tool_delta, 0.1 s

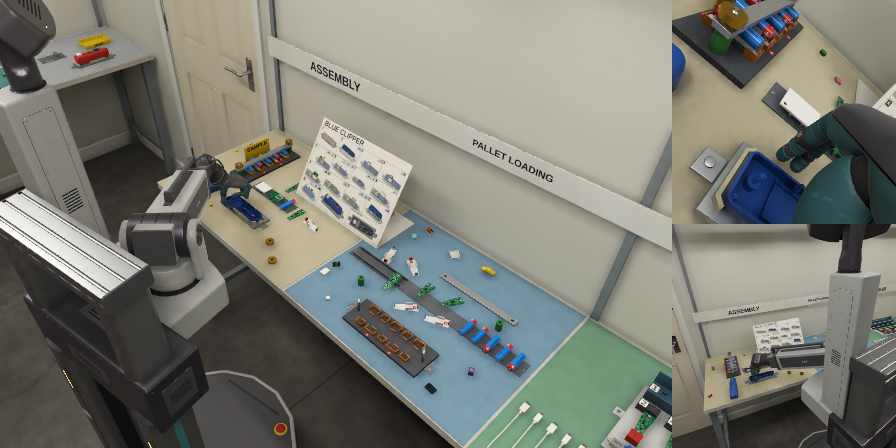R -372 1216 1580, -1 100 0, 73 1 69, 67, tips 15 6 122, 23 88 123, 6 88 123, -9 31 76, -18 32 67. Base. Camera 2065, -1 65 76, 100 1 0

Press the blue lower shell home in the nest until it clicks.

R500500495500500500501t500500500i500500500m500500500r500500501l500501503 B500500500
